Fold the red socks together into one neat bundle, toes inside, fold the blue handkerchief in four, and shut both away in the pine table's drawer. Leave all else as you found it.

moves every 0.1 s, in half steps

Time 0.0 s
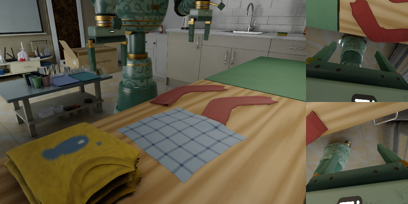C523 R467541422499600500428500431110e411454454 L557526493500600499428500430110e546489563

hold
L500498500e520496503
Le554488507
R501498502 Le574480508
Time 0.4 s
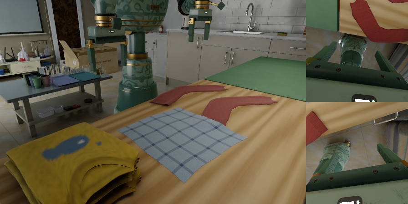C523 R467542422499600500428500431110e411454454 L556526493501600499428500430110e552488563

Le578472506
Le578464501
L500498500e574458499
Le570452494
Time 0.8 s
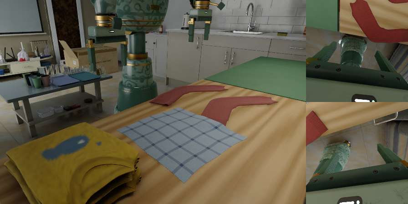C523 R467541422499600500428500431110e411454453 L556526493501600499428500430110e568480564

Le563446491
Le557442488
Le549438485
Le535452488
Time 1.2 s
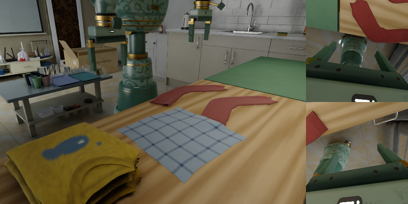C523 R467541422499600500428500431110e411454453 L556526493501600499428500430110e581468561

hold
hold
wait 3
L501498502
hold
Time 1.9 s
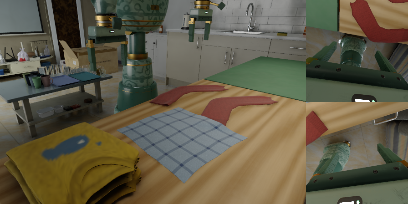C523 R467541422499600500428500431110e411454453 L556526493500600499428500430110e582465561

Re497502499 L500498500e504502498
Le505504497
Re495506498 Le506508499
Re494506497 Le508508498
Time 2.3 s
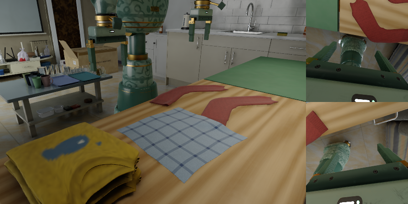C523 R467541422499600500428500431110e410455453 L557526493500600499428500430110e583466560

Re494508497 Le508510498
Re494508497 L500498500e509510495
R500496500e494510497 Le509512495
Re492512498 Le512514496
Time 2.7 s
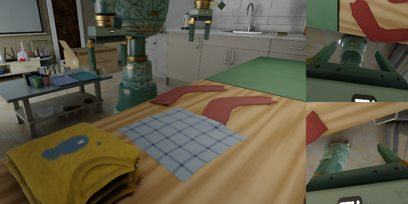C523 R467541422499600500428500431110e409457452 L557526493500600499428500430110e585469560

Re491512496 Le513514495
Re491512496 L500498500e512514493
Re491514496 Le512514493
Re491514496 Le514514492
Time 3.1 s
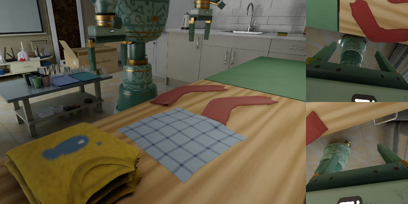C523 R467541422499600500428499431110e407460452 L557526493500600499428500430110e588472558

Re491516496 Le516516492
Re491518496 L500498500e516516492
Re491518496 Le515514490
Re492516498 Le515514490
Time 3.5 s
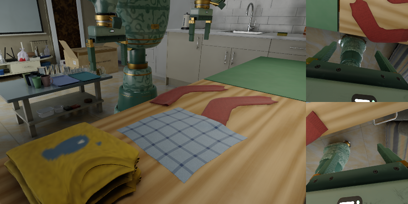C523 R467541422499600500428499430110e405464451 L557526493500600499428500430110e592476556

Re494518497 L498498501e515514490
Re494518497 Le515512490
Re494518497 L500498500500500500500e515510490
Re495518498 Le515510490
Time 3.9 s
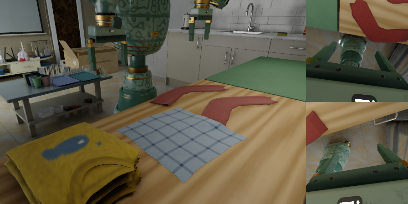C523 R467541422499600500428499430110e403467450 L556525493500600499428500430110e595478554

Re495518498 Le515510490
R498500501e495518498 Le514510488
Re495518498 Le514510488
Re496520497 Le514508488
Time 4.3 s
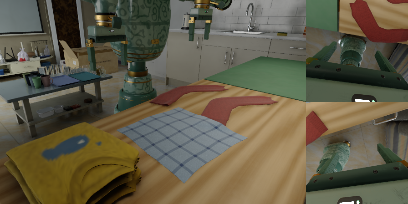C523 R467541422499600500428499430110e402471450 L556525493500600499428500430110e598481552

Re496520497 Le514508488
Re497520499 Le514508488
Re497520499 Le512508489
Re497520499 L498500501e512508489
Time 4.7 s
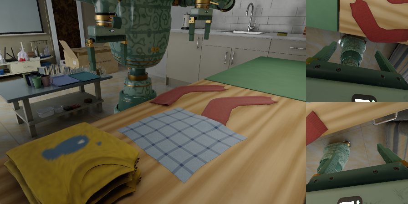C523 R467541422500600500428499430110e401476449 L557525493500600499428500430110e601482549

Re497522499 L498500501500500500500e512508489
Re498522501 Le512508489
Re500522500 Le510506490
Re500520500 Le510506490
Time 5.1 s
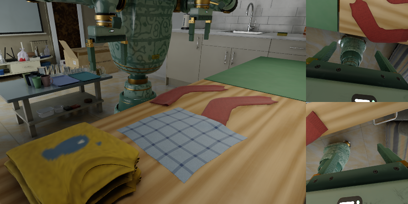C523 R467541422500600499428499430110e400480450 L557526493500600499428500430110e604484547

Re500520500 Le510508488
R500502500e500522500 Le510508488
Re500518500 Le507506492
Re500516500 Le505504493
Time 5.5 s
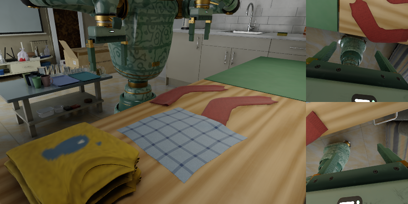C523 R467541422499600499428499430110e400484450 L557526493500600499429500430110e606486544

Re501514502 Le505504493
R499502503e501514502 Le506506494
R500502500e500512500 L500502500e504504495
Re502510499 Le503504496
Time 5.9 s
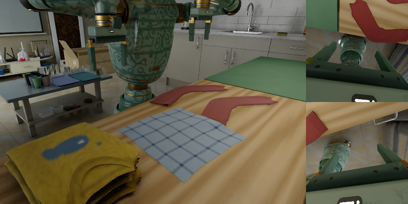C523 R467541422499600499428499430110e400487450 L557526493500600499428500430110e607486543

Re502508499 Le503504496
hold
Re502506499 Le502502499
hold
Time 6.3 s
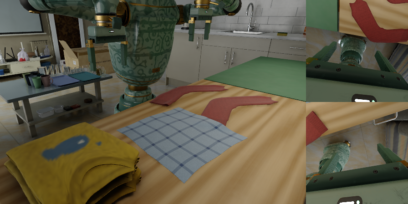C523 R467541422499600499428499430110e401488450 L557526493500600499429500430110e607487543

hold
hold
hold
B502497501
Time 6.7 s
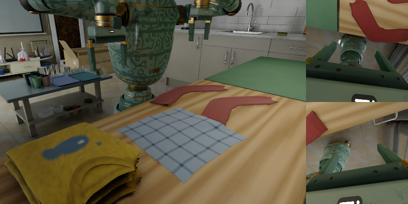C523 R467541422499600500428499430110e401489450 L556526493500600499429500430110e607487543

B506489502
B510480503
B515472504
B519465506
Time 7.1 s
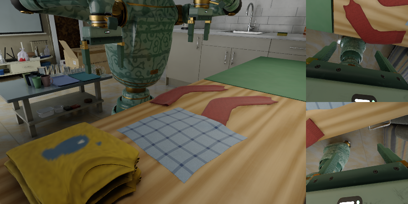C523 R465541413499600499429499430110e399489441 L554526485500600499429500429110e604487535

B521461507
B522458507
B523457507
B522459507
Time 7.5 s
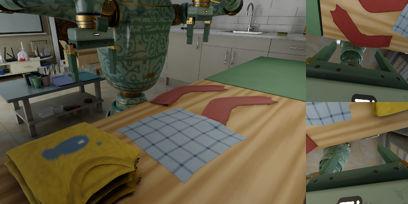C523 R462541391499600500431499428110e395489419 L549526464500600499431500428110e599487518

B520463506
B516469505
B512477504
B508486502
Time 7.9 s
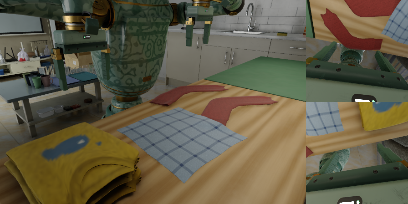C523 R460542377499600500432500427110e393489403 L546526452500600500432500427110e595487505

hold
hold
hold
hold
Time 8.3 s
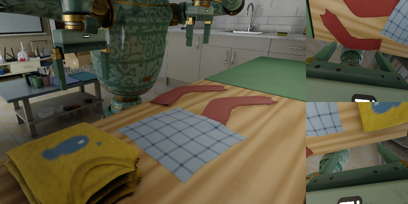C523 R461541377499600500432499427110e393489401 L546526452500600499432500427110e595487504

hold
hold
hold
hold
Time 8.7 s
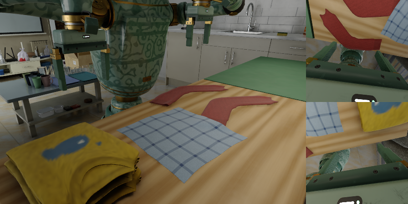C523 R461541377499600500432499427110e393489401 L546526451500600499432500427110e595487504

R522508524500496500500 L517516511500514500500
R549516553502490499500 L538534525499526503500
R570522571502488499500 L553546535499530503500
R580524582502490499460 L560554540500530500460e530572556
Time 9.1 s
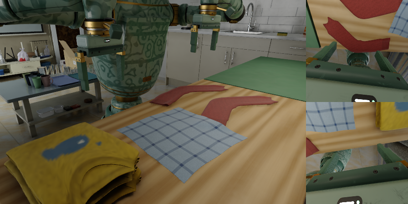C523 R472545389500600500437500423110e399497396 L555534457499600499419498441110e599495511

R583526587502490499460 L563556541500530500460
R586528588502490499460 L566558542501530502460
R587528590502490499470 L567558544501530502463
R584528589504490498500 L566558542500532500500e506572571
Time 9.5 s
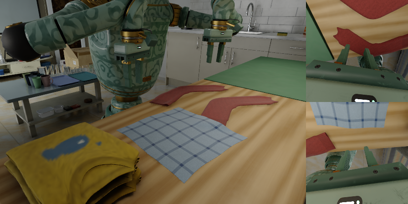C523 R491552408501600501443501418040e422517385 L570547466497600499408497462041e604511526

R584528589504490498500 L561562542498532501500e498572569
R583532587502490499500 L557568538501530502500e496558568
R573546577502490499500 L547572532500530500500e488556554
R558562562503490496500 L533572523500528500500
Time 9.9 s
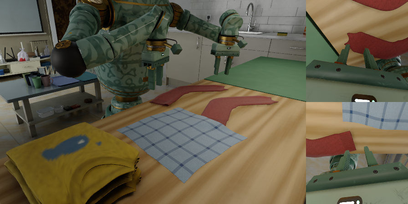C523 R508561426501600502450502413040e450527384 L581562474496600500401496485041e603526540

R534566538503492496500 L516564514500520500500
R516558517 L507550505500512500500
R503536505 L500528500500506500500
R498512501502500499500
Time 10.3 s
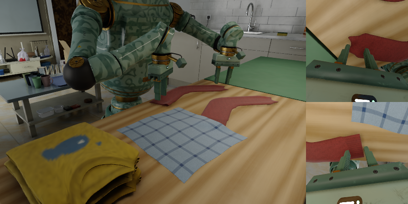C523 R512571430502600503452504412040e454538390 L583571475495600500400495493041e599535544

hold
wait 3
L498498501
hold
hold
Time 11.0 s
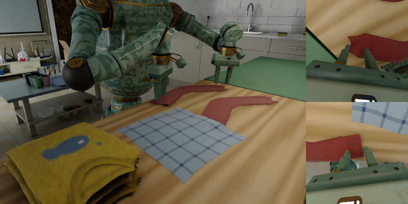C523 R512571430502600504452504412040e453539390 L583571475495600500400495493041e599534544

R497512499 L503512501
R496524497e486528516 L505524502
R496526497 L503524501
R498520501 L500518500
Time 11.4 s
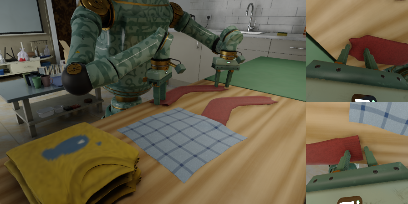C523 R511575429502600504452504412040e451543393 L584575475495600500400495493041e598537545

R500514500 L500514500
R500510500 L500510500
hold
R500508500 L500504500500502500497
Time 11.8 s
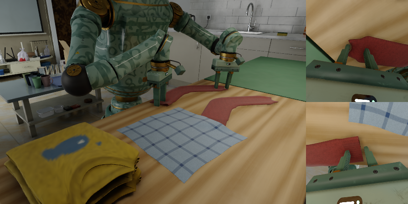C523 R511577429502600503452504412040e450544394 L584577475495600500400495493041e597539545

L500504500500502500509
L498504501500500500500e494510501
hold
hold
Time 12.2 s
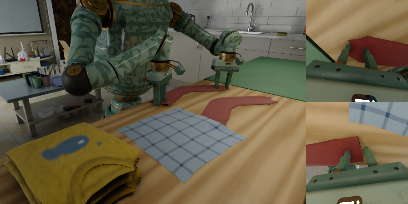C523 R511577429502600503452504412040e450544394 L584577475496600499400496493040e596540545

hold
R500506500
R500504500502500499460 L500504500500500500490
L500504500500500500490
L500504500500500500490
L500504500500500500490
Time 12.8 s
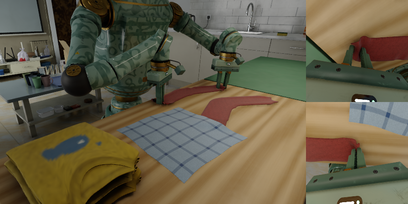C523 R511577429503600504452505412004e450544394 L584577475495600499400495493021e596540545

L501504502502500499490
L501504502502500499490
L503504501502500499494
L503504501500500500495
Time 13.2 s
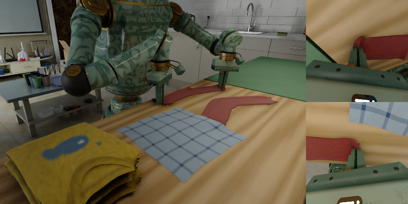C523 R511577429503600504452505412004e450544394 L584577475495600500400495493004e596540545

hold
hold
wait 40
R499502498 L500502500
R499492498 L500494500
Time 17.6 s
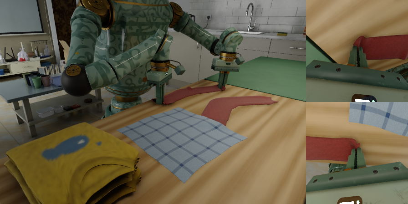C523 R511576429502600504452505412004e450544394 L584577475495600499400495493004e596540545

R498484501 L501484502
R498486501 L501484502
hold
hold
hold
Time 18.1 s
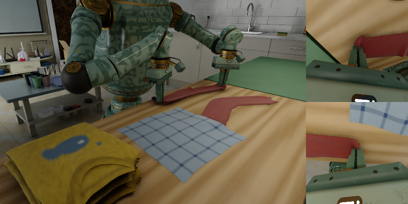C523 R511574429502600504452505412004e451542392 L584574475495600499400495493004e597538545

R523482488495500503500 L512482484502500495500
R547468473491500505500 L527466465502498490500
R566468458493498504500 L542468451
R578476451 L549476444499498498500e500488445
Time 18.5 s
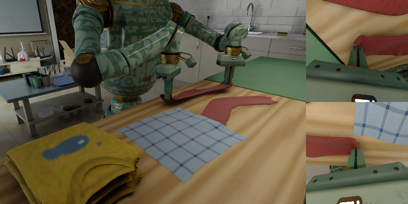C523 R520569423500600500453500412003e461535389 L589569468499600500400499492004e599533538

R585486447499498498500 L556484438499498498500e491498441
R586496445499496498500e554494512 L559496437499498498500e486502440
R579504440e546488509 L564504436499496498500e479504436
R570508435 L564508436
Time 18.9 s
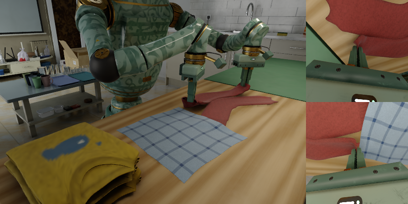C523 R537568413499600500455500411003e473532391 L601568456500600501400500491004e597532524

R560518434498498496500 L556518436
R550526437 L548528438497500499500
R537526446 L536528449
R525520462498500496532e519518519 L523520463498500496532
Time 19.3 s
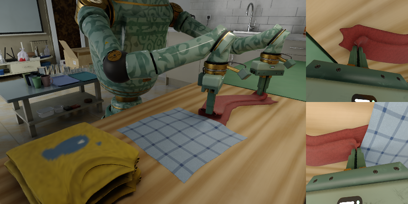C523 R549572399499600501455500411003e480535396 L613572443499600501401499490004e590531509

R512508480e509512513 L513506482498500496500
R502492495497500499500e503500501 L505496493
R495466498 L502494499498500501500
R489446492 L501494502499500503503
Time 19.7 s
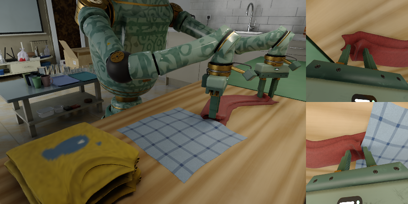C523 R551571395500600500455500411035e482534396 L616573439499600500401499490036e589530505

R471436475 L503492501
R449436459500500500505 L503492501499500503516
R431456444 L503492501
R421480433503500501508 L503492501499500503500
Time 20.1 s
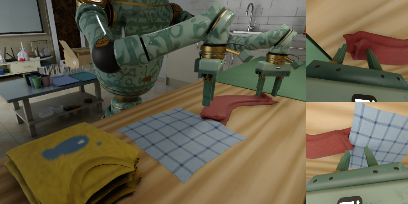C523 R542558387501600499455499411040e473525388 L616572439497600500401497490055e590529505

R417492429 L503492501
R417494429 L503492501499500503500
R421494433 L504494503500500504500
R428496441 L504494503
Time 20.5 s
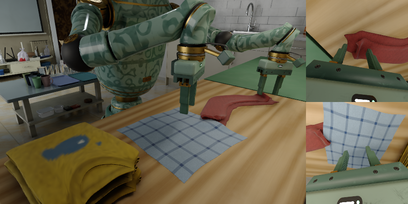C523 R524557371501600500456500410048e456523383 L617570439495600500401494490055e590527504

R442496452 L503494501499500503500
R456496465498500501504 L503494501
R476498481
R493498495
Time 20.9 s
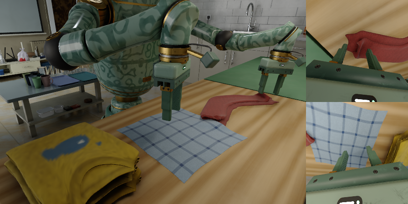C523 R514556363500600500456500410052e448522382 L618570439493600499401493490055e590526504

hold
hold
hold
R501500502500500500503
hold
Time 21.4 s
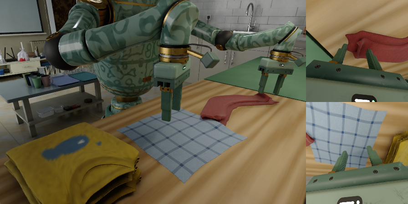C523 R514556363500600500455500410056e448522382 L618570439493600499401493490055e590526504

R498498501500500500494
hold
L500502500
L504516503
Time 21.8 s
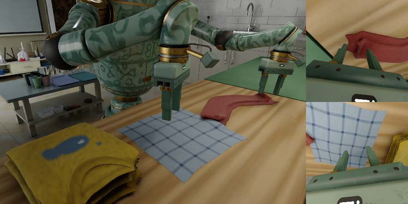C523 R514556363500600500456500410050e448522382 L618570439493600499401493490055e590526504

L505530504
L505528504
L501520502
L498514501
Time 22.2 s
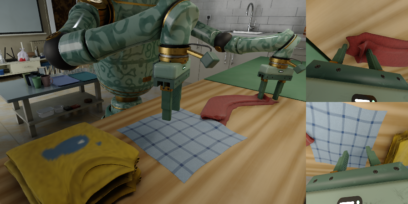C523 R514556363500600500456500410050e448522382 L619576440493600499401493490055e589528504

L498510501
hold
hold
L498506501500498500460
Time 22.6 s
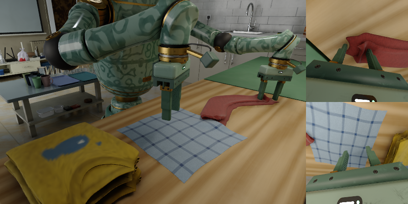C523 R514556363500600500456500410050e448522382 L619576440494600499401494490055e589529504

L498506501500498500460
L498506501501500502460
L501506502501500502490
L502506504500500500488
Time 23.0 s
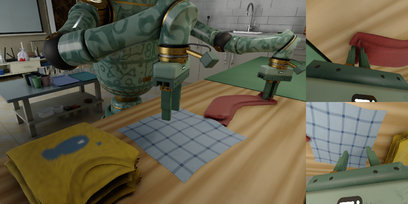C523 R514556363500600500455500410050e448522382 L619576439493600499401493489005e589528504

hold
L503504505
L512488514500498500500
L523472526
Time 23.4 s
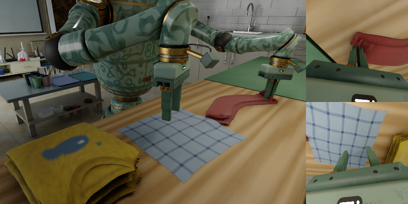C523 R514556363500600500455500410050e448522382 L620575441493600499401493489005e590528505

L531474536500496500500
L530484534
L518494520
L506498508
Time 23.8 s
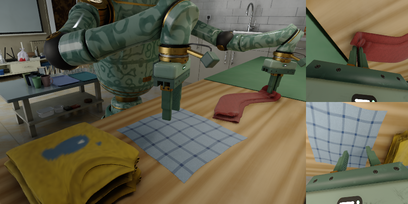C523 R514556363500600500456500410050e448522382 L626572447493600499401493487005e593527509

hold
hold
hold
L488472495503488494500
L475444486507478487500
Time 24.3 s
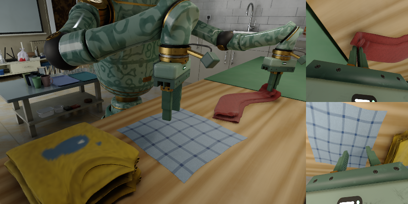C523 R514556363500600500455500410050e448522382 L625570446495600500401495484005e593527510

L457428480509476484500
L445422473510476485500
L434428465509476486500e506432474
L425440461509474486500e501422468
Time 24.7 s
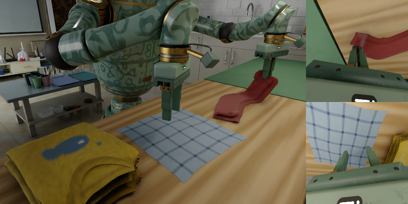C523 R514556363500600500456500410050e448522382 L613554440507600506406508466005e594518506

L417460460509474486500
L410478455509474486500
L409500453509474486500
L413520456509476486500
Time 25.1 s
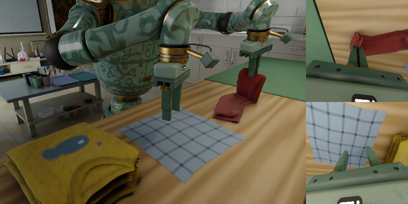C523 R514556363500600500455500410050e448522382 L594550431515598515416521450005e588507494

L419542459509476486500
L426558463506476486500
L438568470506476486500
L448572476508476485500
